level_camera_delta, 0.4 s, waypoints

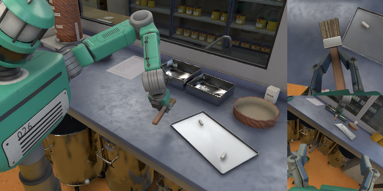R -166 501 308, 45 37 81, 89 -25 -38, 116. L 77 617 844, 21 88 42, 91 -2 -41, 22. Base. Camera 736, -1 54 84, 100 1 0

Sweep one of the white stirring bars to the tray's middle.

R500500500500500500500 L555493448471485503479 B500500500
